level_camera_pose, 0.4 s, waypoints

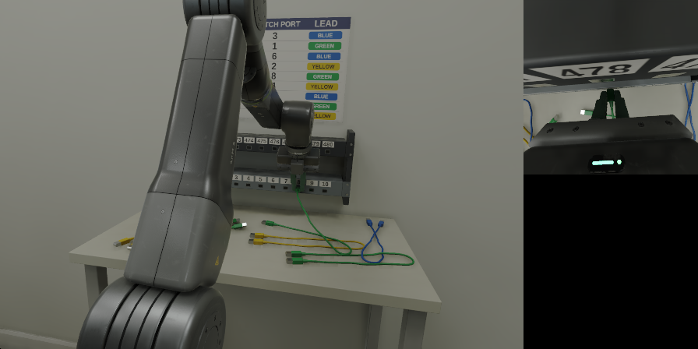R 112 232 895, 9 89 44, 98 0 -19, 12. Base. Camera 1144, 1 22 98, 100 -3 0
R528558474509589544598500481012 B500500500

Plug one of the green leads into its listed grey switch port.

R528558475509588546598500481000
